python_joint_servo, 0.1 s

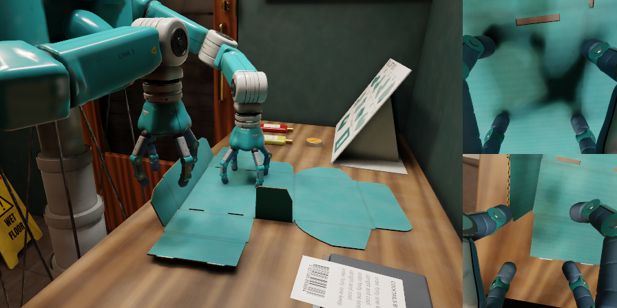R joints 49 45 -55 121 66 -100 112, 354 -179 113, 0 0 -100, 82 -57 0, 69, tips 0 -41 123, 43 0 123, 0 42 123, -44 0 123. L joints 64 19 -74 75 67 -79 -73, 456 53 15, 0 0 -100, 77 64 0, 96, tips 0 54 123, 57 0 123, 0 -55 123, -56 0 123. Torso joints 479. Base. Camera 563 -654 340, -19 92 -35, 98 20 1
right.servo_j([0.851, 0.785, -0.965, 2.119, 1.157, -1.743, 1.949])
right.gripper.move(0.069)
right.move_thumb(0.000, -0.041, 0.123)
right.move_index(0.043, 0.000, 0.123)
right.move_middle(0.000, 0.042, 0.123)
right.move_ring(-0.044, 0.000, 0.123)
left.servo_j([1.109, 0.339, -1.299, 1.306, 1.164, -1.385, -1.278])
left.gripper.move(0.096)
left.move_thumb(0.000, 0.054, 0.123)
left.move_index(0.057, 0.000, 0.123)
left.move_middle(0.000, -0.055, 0.123)
left.move_ring(-0.056, 0.000, 0.123)
torso.move(0.479)
base.move(0.000, 0.000, 0.000)

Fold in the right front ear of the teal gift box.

right.servo_j([0.842, 0.774, -0.963, 2.127, 1.156, -1.751, 1.995])
right.gripper.move(0.060)
right.move_thumb(0.000, -0.036, 0.123)
right.move_index(0.038, 0.000, 0.123)
right.move_middle(0.000, 0.037, 0.123)
right.move_ring(-0.039, 0.000, 0.123)
left.servo_j([1.092, 0.344, -1.307, 1.304, 1.154, -1.365, -1.283])
left.gripper.move(0.097)
left.move_thumb(0.000, 0.055, 0.123)
left.move_index(0.061, 0.000, 0.123)
left.move_ring(-0.051, 0.000, 0.124)
